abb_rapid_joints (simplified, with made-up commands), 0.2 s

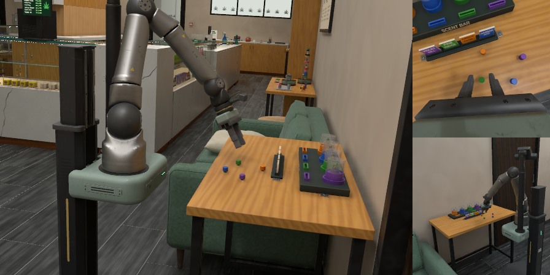R joints 74 -20 109 135 -14 19 -116, 395 206 83, 49 -10 -86, -20 -98 0, 35. Torso joints 440. Base. Camera 588 -1315 488, -20 95 -25, 97 22 6
MoveAbsJ [73.7,-19.7,109.4,135.4,-14.3,18.8,-115.5], v10, fine, tool0;
g_MoveTo 35.0;
Set_torso [439.9];
Set_base [0.0,0.0,0.0];

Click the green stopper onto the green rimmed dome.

MoveAbsJ [77.7,-22.0,113.7,136.1,-12.7,15.9,-115.8], v100, fine, tool0;
